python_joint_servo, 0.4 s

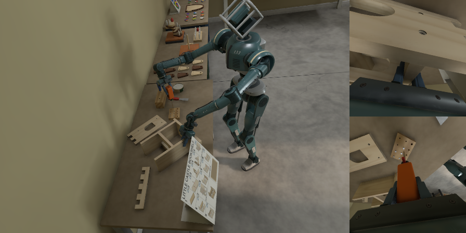R joints 64 25 -42 60 76 -101 -76, 577 -181 240, -9 43 -90, -98 -20 0, 42. L joints 84 23 -120 56 74 -42 -118, 680 241 106, 49 11 -86, -21 98 1, 18. Torso joints 493. Base. Camera 969 1292 1386, -19 -71 -68, -90 40 -17
right.servo_j([1.116, 0.445, -0.729, 1.054, 1.334, -1.765, -1.333])
right.gripper.move(0.042)
left.servo_j([1.470, 0.402, -2.095, 0.974, 1.285, -0.727, -2.053])
left.gripper.move(0.018)
torso.move(0.493)
base.move(0.000, 0.000, 0.000)

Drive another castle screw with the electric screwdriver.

right.servo_j([1.077, 0.442, -0.735, 1.053, 1.320, -1.728, -1.351])
right.gripper.move(0.032)
left.servo_j([1.472, 0.405, -2.093, 0.979, 1.290, -0.727, -2.056])
left.gripper.move(0.000)
